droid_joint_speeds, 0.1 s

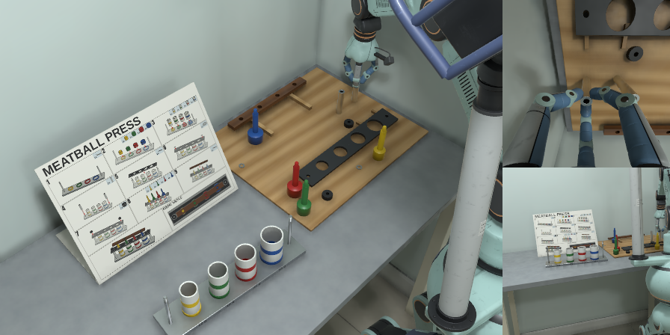R joints 12 41 72 2 57 -84, 581 -123 87, 1 -1 -100, 31 95 0, 12, tips 0 -14 146, 12 7 146, -13 7 145. Torso joints 239. Base. Camera -393 835 1128, 59 -36 -73, -53 -85 0

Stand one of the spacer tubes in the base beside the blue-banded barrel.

[-0.05, -0.31, 0.21, -0.01, 0.10, 0.06, 1.00, 0.000, 0.000, 0.000, -0.012, -0.001, -0.012, 0.012, -0.003, -0.001, 0.000, 0.000, 0.000, 0.00]
